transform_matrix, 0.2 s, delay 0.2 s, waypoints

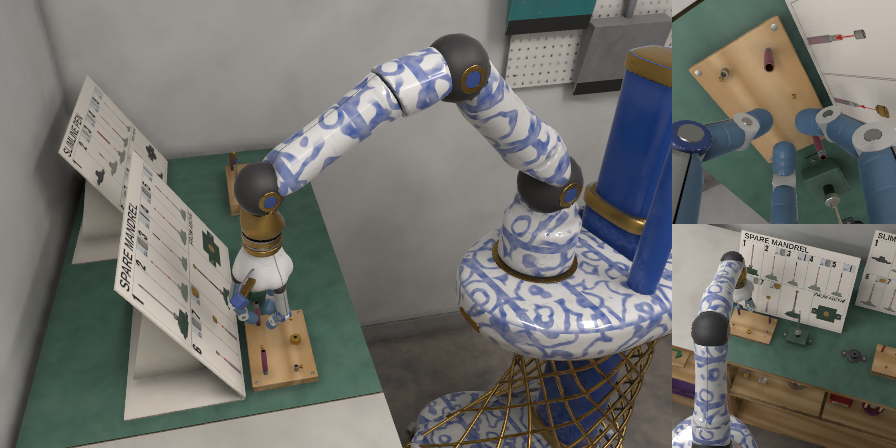R 601 -20 113, 4 -9 -100, 33 -94 10, 19, tips 0 -18 146, 15 9 147, -15 9 147. Camera 790 715 797, -33 -76 -56, -91 41 -2
matrix: 0.943 0.330 0.036 0.601 0.332 -0.939 -0.089 -0.020 0.004 0.096 -0.995 0.113; gripper: 0.019; thumb: 0.000 -0.018 0.146; index: 0.015 0.009 0.147; middle: -0.015 0.009 0.147

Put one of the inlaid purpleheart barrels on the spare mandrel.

matrix: 0.943 0.332 0.007 0.616 0.332 -0.943 0.009 0.005 0.010 -0.007 -1.000 0.100; index: 0.015 0.009 0.146; middle: -0.014 0.009 0.147
